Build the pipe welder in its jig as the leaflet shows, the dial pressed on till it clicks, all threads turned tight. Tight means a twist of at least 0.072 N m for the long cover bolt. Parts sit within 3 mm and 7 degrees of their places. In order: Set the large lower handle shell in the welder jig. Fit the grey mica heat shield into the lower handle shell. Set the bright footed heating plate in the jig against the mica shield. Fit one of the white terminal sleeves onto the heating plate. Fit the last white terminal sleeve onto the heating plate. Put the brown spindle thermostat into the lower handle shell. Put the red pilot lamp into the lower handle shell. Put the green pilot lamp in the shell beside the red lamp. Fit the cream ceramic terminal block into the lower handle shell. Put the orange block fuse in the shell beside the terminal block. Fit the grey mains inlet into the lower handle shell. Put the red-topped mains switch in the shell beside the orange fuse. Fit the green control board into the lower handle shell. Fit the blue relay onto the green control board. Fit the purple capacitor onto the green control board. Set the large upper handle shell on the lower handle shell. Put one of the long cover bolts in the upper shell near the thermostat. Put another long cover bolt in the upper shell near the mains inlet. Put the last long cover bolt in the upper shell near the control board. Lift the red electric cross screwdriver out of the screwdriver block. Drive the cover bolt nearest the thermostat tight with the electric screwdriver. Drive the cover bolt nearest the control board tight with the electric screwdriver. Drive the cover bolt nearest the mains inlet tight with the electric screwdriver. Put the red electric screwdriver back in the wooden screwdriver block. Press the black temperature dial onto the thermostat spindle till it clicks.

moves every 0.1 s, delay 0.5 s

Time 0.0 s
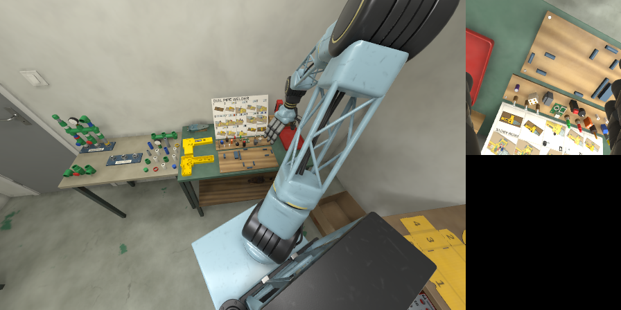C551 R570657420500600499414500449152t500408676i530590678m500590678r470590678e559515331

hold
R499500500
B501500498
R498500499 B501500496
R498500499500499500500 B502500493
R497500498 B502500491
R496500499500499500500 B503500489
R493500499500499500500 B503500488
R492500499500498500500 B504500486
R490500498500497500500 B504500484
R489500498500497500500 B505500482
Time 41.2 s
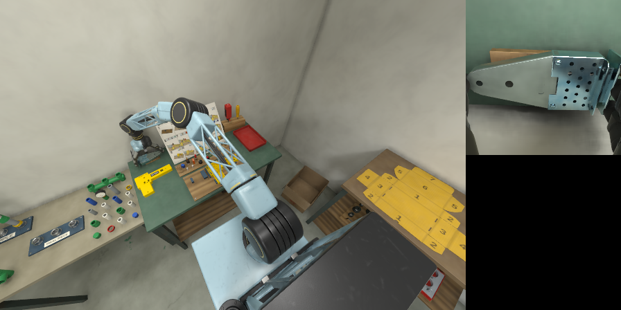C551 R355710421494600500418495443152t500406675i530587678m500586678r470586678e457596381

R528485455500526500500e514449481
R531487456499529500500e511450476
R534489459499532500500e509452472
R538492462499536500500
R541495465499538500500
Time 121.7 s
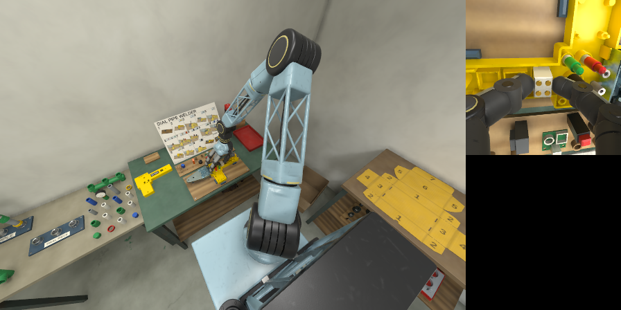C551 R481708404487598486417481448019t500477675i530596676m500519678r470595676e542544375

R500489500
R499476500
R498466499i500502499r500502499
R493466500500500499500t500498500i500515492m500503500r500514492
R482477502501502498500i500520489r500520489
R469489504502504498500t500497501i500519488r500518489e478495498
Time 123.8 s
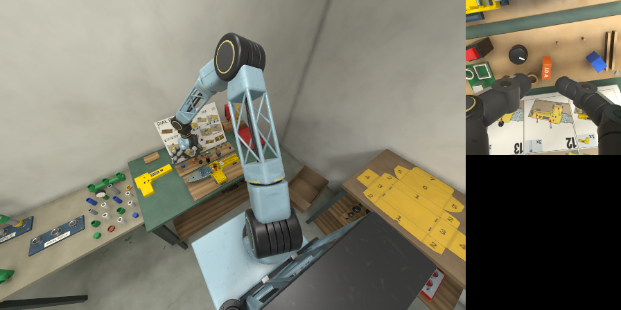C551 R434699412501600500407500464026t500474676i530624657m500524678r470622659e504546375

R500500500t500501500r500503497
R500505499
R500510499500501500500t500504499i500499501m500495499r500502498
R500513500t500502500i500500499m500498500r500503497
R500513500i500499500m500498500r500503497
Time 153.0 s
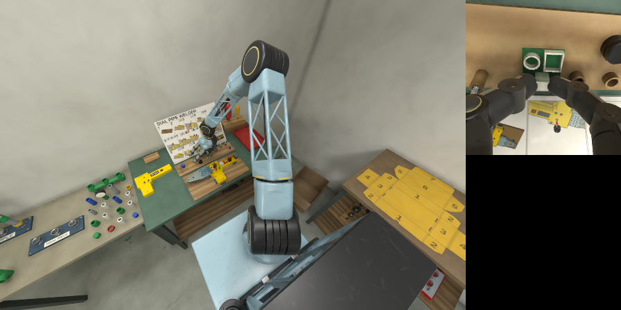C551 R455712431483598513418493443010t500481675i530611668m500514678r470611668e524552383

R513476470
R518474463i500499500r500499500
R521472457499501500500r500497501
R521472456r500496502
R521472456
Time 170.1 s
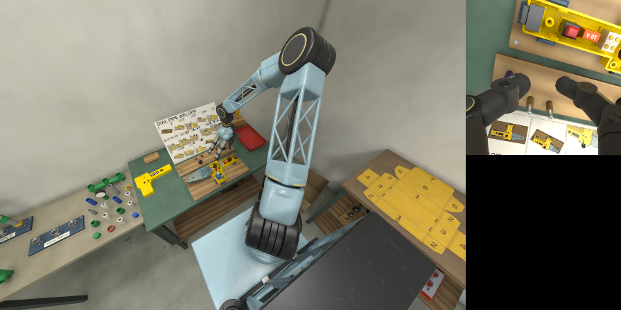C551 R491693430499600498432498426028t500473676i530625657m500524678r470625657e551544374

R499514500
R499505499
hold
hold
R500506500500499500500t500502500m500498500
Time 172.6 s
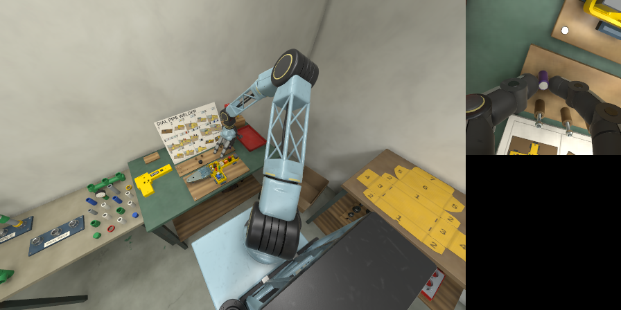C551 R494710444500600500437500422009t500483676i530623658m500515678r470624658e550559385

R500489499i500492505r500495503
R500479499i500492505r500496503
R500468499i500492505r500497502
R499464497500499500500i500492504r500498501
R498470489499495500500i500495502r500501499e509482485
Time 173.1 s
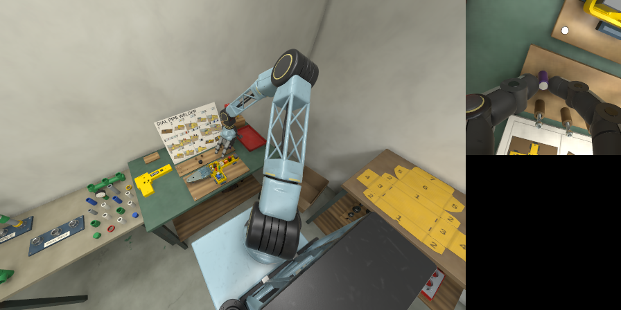C551 R494710444500600500437500422008t500483676i530611667m500515678r470610669e550559385

R496480479499490500500i500497501r500500499e509485486
R494490466499485500500i500496501r500498501e507485486
R492495455500481500500r500495502
R490498448500478500500i500498501r500494503
R490499447499477500500
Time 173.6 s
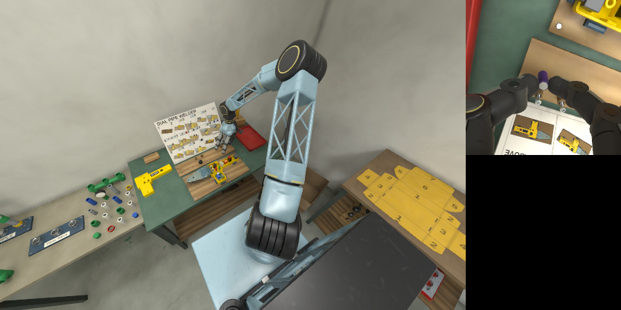C551 R494697443500600500438500422008t500483676i530599675m500515678r470605672e552552380

R490499447499477500500r500495502
R490498446499477500500
R490498446499477500500r500496502e501488487
R490499446498477500500
R491499449498478500500
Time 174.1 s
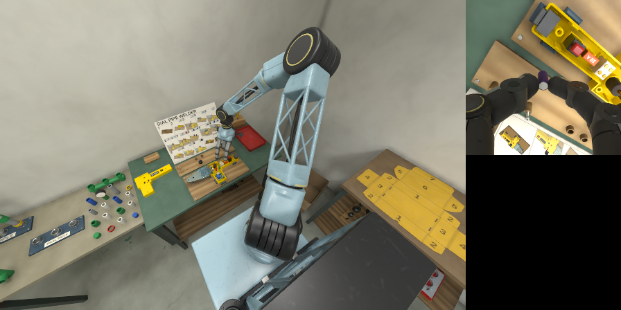C551 R490693422500600500465500406008t500483676i530595676m500515678r470600674e554543372

R491500453499480500500
R493506465499485500500
R495513477499490500500
R498519489
R499520495
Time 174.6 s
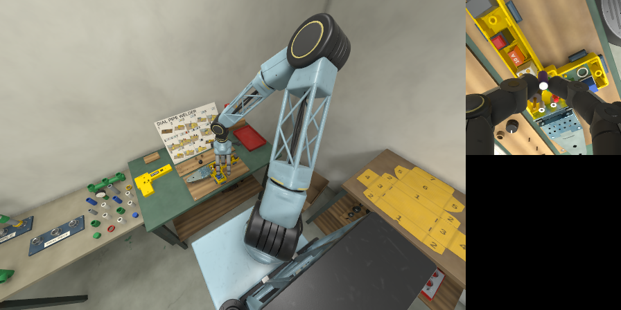C551 R485692395500600499506499400008t500483676i530595676m500515678r470595676e553535364

R500513499
hold
hold
hold
R498504500499499500500
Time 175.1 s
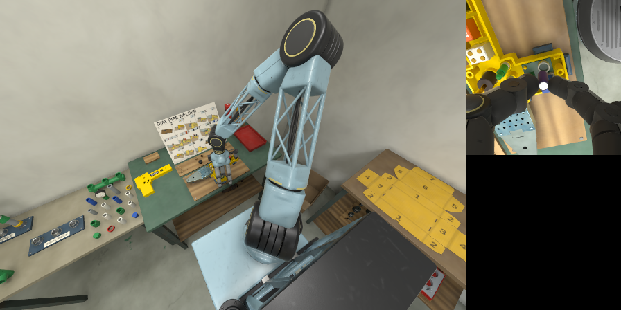C551 R483698381501600499526499403008t500483676i530595676m500515678r470595677e548534364

R498507500498499500500
R499510500498500500500
R500509500
R500507499
R500505500
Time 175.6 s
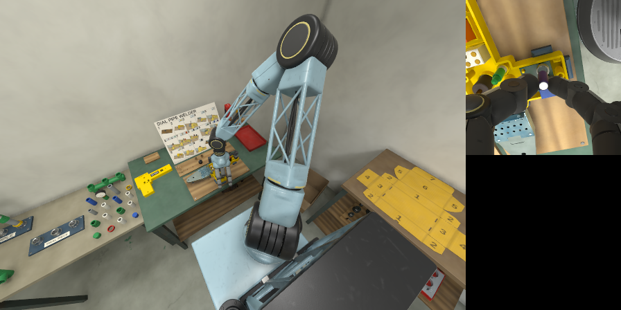C551 R483700381501600499526498403008t500483676i530595676m500515678r470595677e547536367

R500505500
R500505500
hold
R500501500
hold
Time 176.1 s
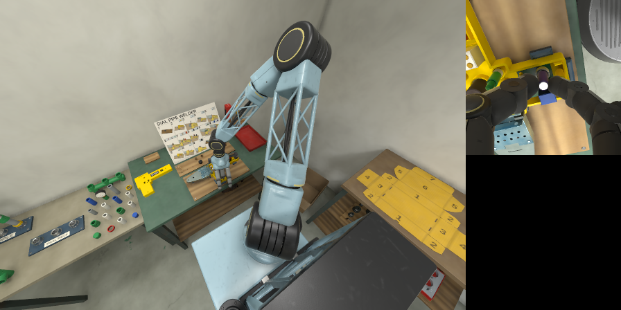C551 R482704381501600496526496404008t500483676i530595676m500515678r470595677e546540371

hold
Rt500503499m500495498
Rt500499500m500499500
Rm500501500
Rt500499500
Rt500499500m500501500
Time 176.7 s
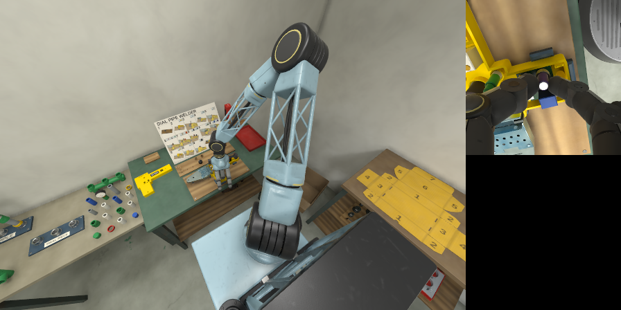C551 R482706381501600497526496404008t500483676i530595676m500515678r470595677e545541372

Rt500498500m500501500
Rt500497500m500502500
Rt500497500
Rt500497500
hold
hold
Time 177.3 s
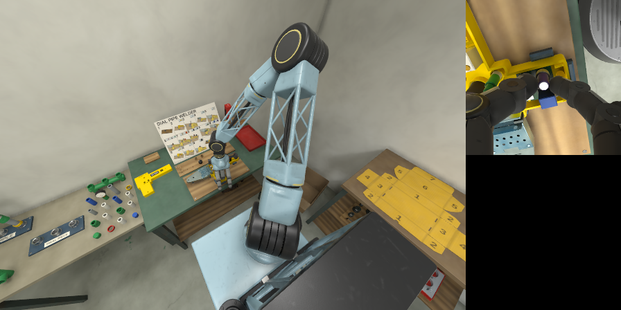C551 R482706381501600497526496404012t500482676i530595676m500517678r470595677e545541372

hold
R500490500t500501500
R500480500e513490488
R501474500i500509496r500509496e515487484
R501478499i500519490r500517491
R499487500i500522486r500517490
Ri500518487r500514490
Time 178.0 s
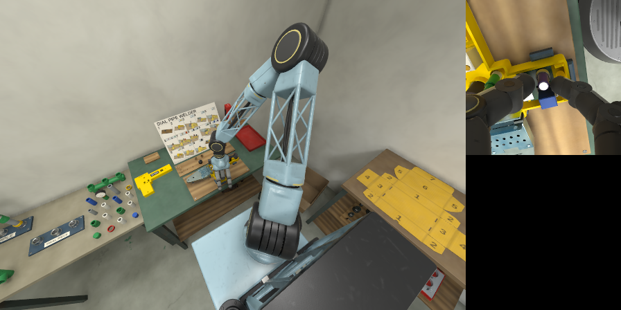C551 R482706381501600497526496404017t500478676i530595676m500518678r470595677e545541372

R500500500i500512491r500512491
Ri500508494r500512491
Rt500499501m500501500
Rt500489504i500496503m500511503r500499500
Rt500469508i500486511m500534507r500486510
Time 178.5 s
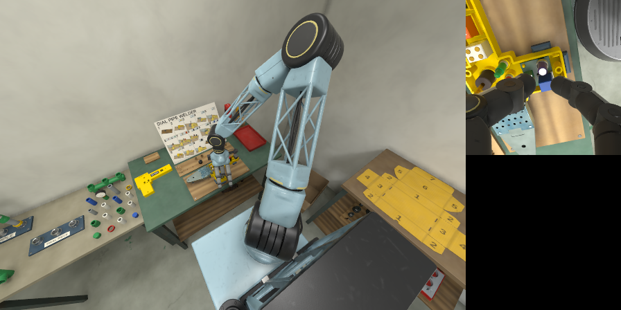C551 R482696381501600497526497404016t500479676i530611668m500518678r470609669e550535365

Rt500443504i500478515m500548505r500475516
Rt500443498i500474515m500559496r500473515
Rt500454492i500479510m500542493r500480510
Rr500490505
Rt500486495i500495502
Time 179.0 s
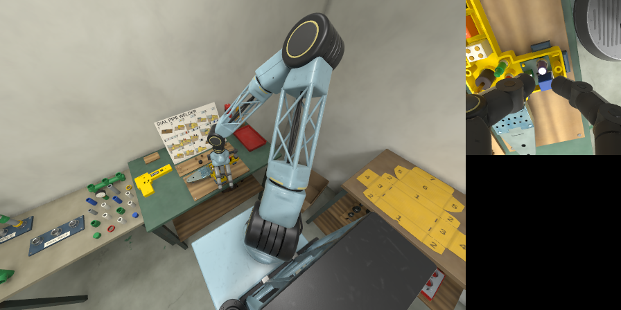C551 R482696381501600497526496404020t500477677i530623659m500521679r470622659e550535365

Rt500494498m500503499
R500499500t500500499i500497500m500499499r500497500
R498493500t500505500i500493501m500495500r500494500
R494488501500499500500t500508500i500491500m500492500r500491500
R485491501500498500500t500510500i500490500m500491500r500491500
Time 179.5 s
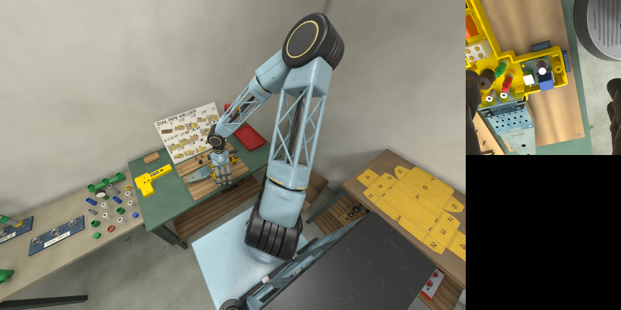C551 R482696381501600497526496404152t500412678i530592677m500588679r470592677e550535365

R474498502500497500500t500510500i500490500m500490500r500490500
R460503503500496500500t500509500i500490500m500490500r500490500
R449505503501494500500t500507500i500489500m500489500r500489500
R444506503501494501500t500506500i500489500m500489500r500489500
R443507504501493501500t500506500i500489500m500489500r500489500
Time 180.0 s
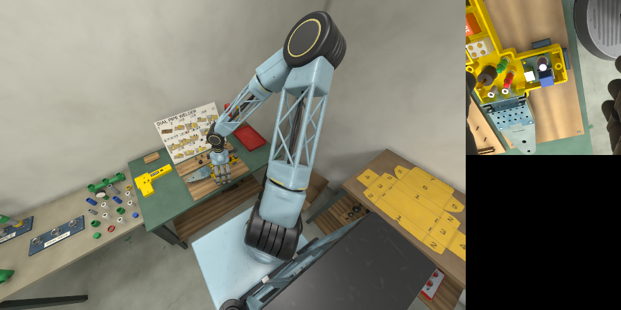C551 R481694381501600497527497404149t500412676i530584678m500584678r470584678e550534364

R443507504501494501500t500507500i500489500m500489500r500489500e463523522
R443507504501494500500t500508499i500489500m500489500r500489500
R443506503501494501500t500509499i500488500m500489500r500489500
R443506503501493501500t500509499i500488500m500489500r500489500
R443506503501493501500t500510500i500488500m500489500r500488500
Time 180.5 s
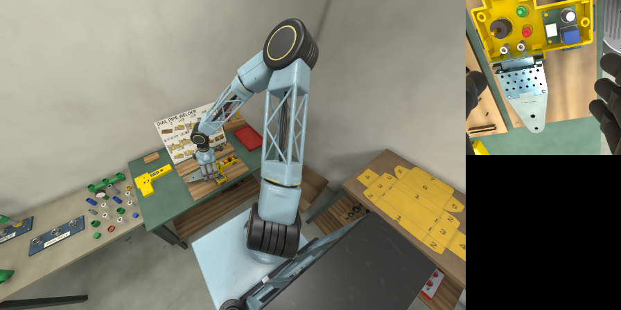C551 R460695382501600497535497406120t500425677i530567678m500568678r470568678e537540372

R443506504501494501500t500510500i500495500m500495500r500495500
R443506504501494501500t500511500i500496500m500495500r500495500
R444506504501494501500t500510500m500496500r500497500e462527508
R443507504501493501500t500510500e462529507
R444506504501493501500t500502500i500497500r500498500
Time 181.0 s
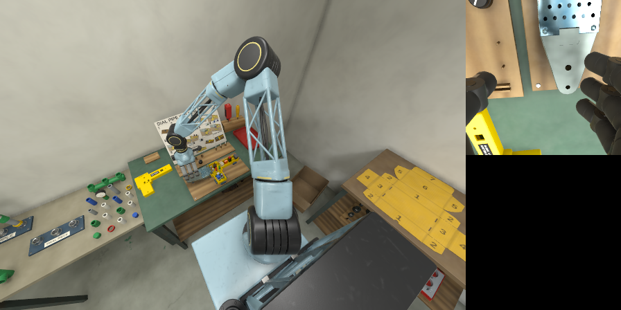C551 R431698385501600498545498411092t500436676i530550678m500552678r470551678e517552382

R444506503501494501500t500504499i500496499m500496499r500496499
R447506503501494501500t500502500i500499500m500500499r500499500
R458505503501495501500t500501500m500500499
R471503502501497501500t500503500i500502500m500502500
R486501501r500501500
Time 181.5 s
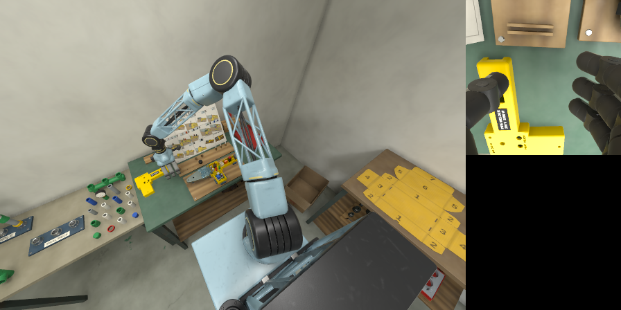C551 R402702387501600499555499417070t500450676i530543678m500543678r470543678e496566387

R495500500501499501500
hold
hold
hold
hold
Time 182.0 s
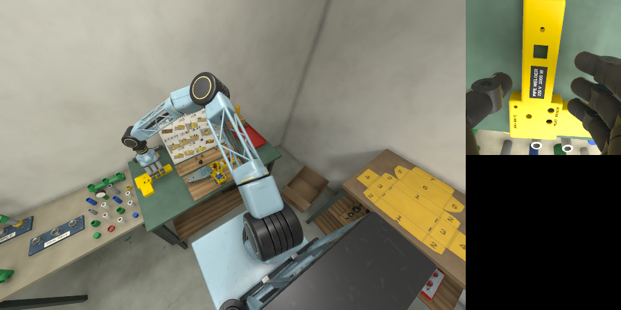C551 R378704388501600499563499422066t500453676i530542678m500542677r470542678e478577386

R500508500500502500500t500503500i500497500m500497500r500497500
R500516500500503500500t500506500e497510503
R500520500500503500500t500501500i500499500m500499500r500499500e496514504
R500518500500503500500t500502500i500499500m500499500r500498500
R500516499i500499500r500499500
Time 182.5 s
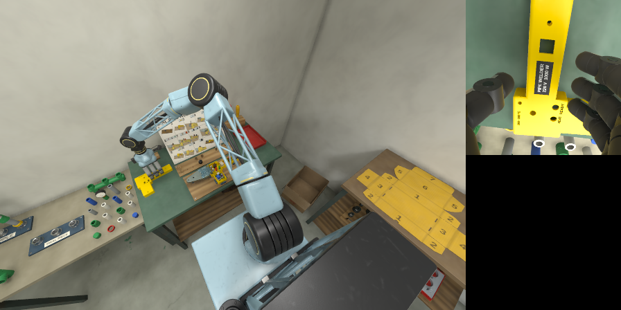C551 R376704388500600500563500423064t500455676i530543678m500542678r470543678e477577386

R499514500
R500508500
hold
hold
Rt500502500i500498500m500499500r500498500
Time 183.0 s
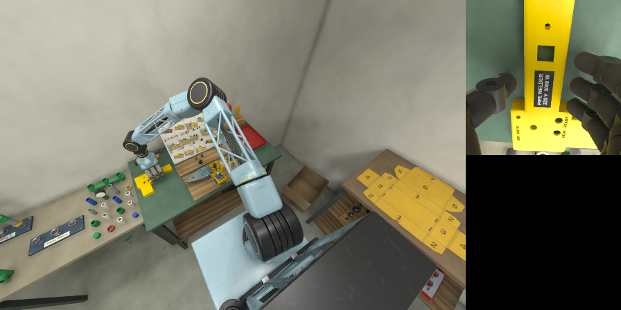C551 R376712388500600500560500420059t500458676i530541678m500540678r470540678e475582387

Rt500505500i500495500m500495500r500495500
Rr500495500
Rt500505500i500495500m500495500r500494500
Rt500505500i500495500m500495500r500494500
Rt500505500i500495500m500495500r500494500
Rt500505500i500495500m500495500r500494500
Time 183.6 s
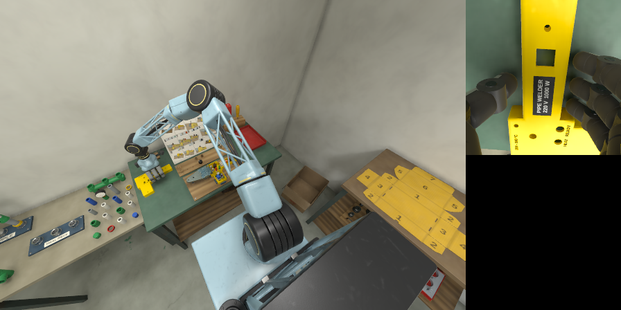C551 R376715388500600500560500420058t500459676i530540678m500540678r470540678e474584387

Rt500499500i500499500m500496500r500500499
Rt500505499i500498500m500499500r500497499
Rt500514496i500494499m500495499r500493498
Rt500524492i500489497m500491497r500488497
Rt500525492i500488497m500488497r500486497
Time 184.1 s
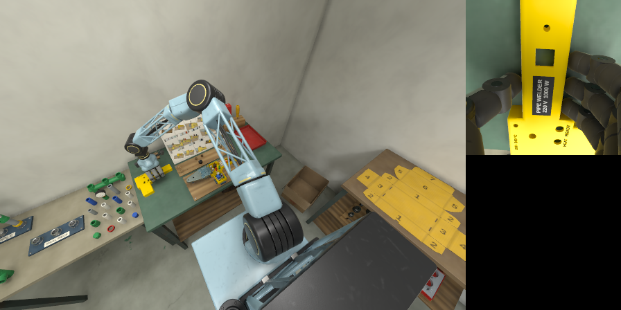C551 R376715388500600500560500420044t500465676i530532678m500533678r470532678e474584387

R500500500t500524492i500487497
Ri500487496m500488497r500486496
hold
hold
R501490500
R504480501
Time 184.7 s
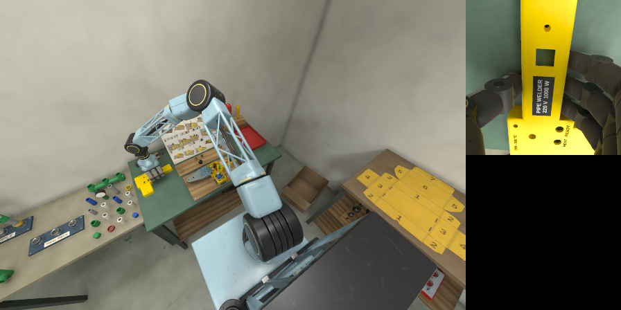C551 R376715388500600500560500420040t500467675i530531678m500531678r470530678e474584387

R512475502
R524479504500501500500
R538485507
R548488509e541479507
R553489510
R555489510499501500500
R555489509
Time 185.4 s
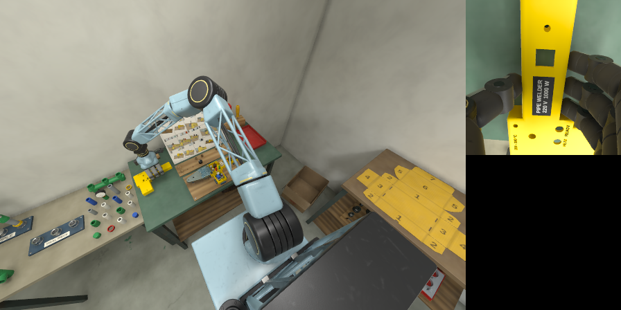C551 R378709388500600500560500420040t500467675i530531678m500531678r470530678e477579387

R555489510e546480499
R555489510499501499500e546481497
R556490510e545482495
R555489509500501499500e545481492
R555490509
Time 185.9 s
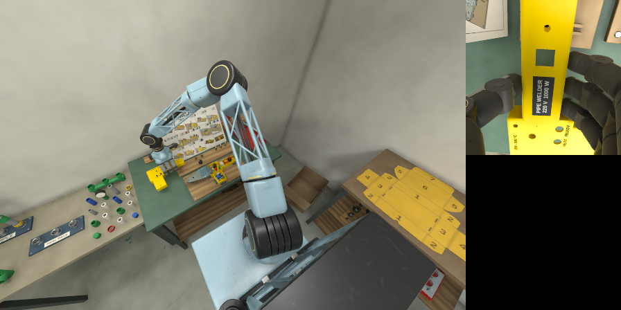C551 R402702392499600500559501419040t500467675i530531678m500531678r470530678e497567388

R555490510499501500500
R556489510499501500500
R555489510
R555489509500501499500e543486484
R555490510
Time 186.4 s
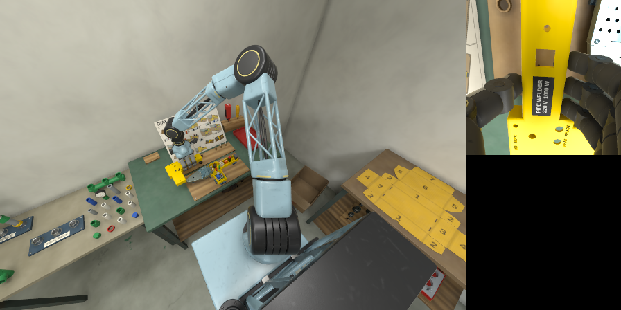C551 R430697397500600500557500418040t500467675i530531678m500531678r470530678e521556385

R555490510
R552490509499501500500
R548492508
R537501506
R524511504500501499500
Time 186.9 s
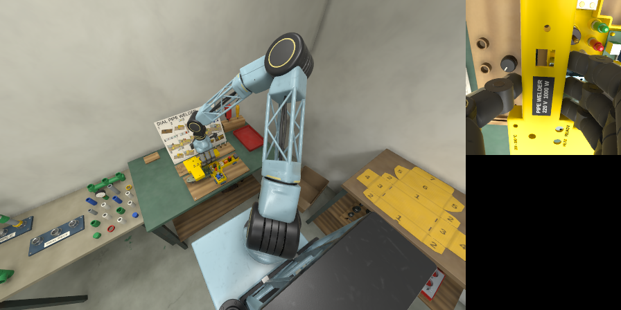C551 R459691402499600500556500417040t500467675i530531678m500531678r470530678e544547378

R511518503e504510508
R504520501e500512511
R501514500e498508508
hold
hold
